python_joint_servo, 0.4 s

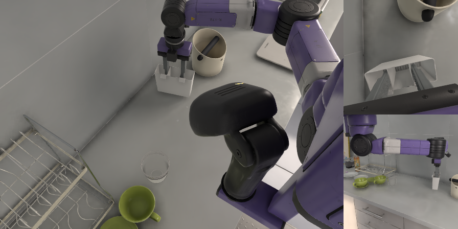R joints 66 86 -93 92 -94 87 -83, 819 -223 955, 0 0 -100, -95 -31 0, 50. Torso joints 441. Camera 426 367 1687, 33 -47 -82, -83 -56 -1
arm.servo_j([1.160, 1.507, -1.618, 1.602, -1.635, 1.527, -1.440])
arm.gripper.move(0.050)
torso.move(0.441)

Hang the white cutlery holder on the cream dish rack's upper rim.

arm.servo_j([1.140, 1.599, -1.512, 1.628, -1.538, 1.627, -1.386])
arm.gripper.move(0.040)
torso.move(0.443)
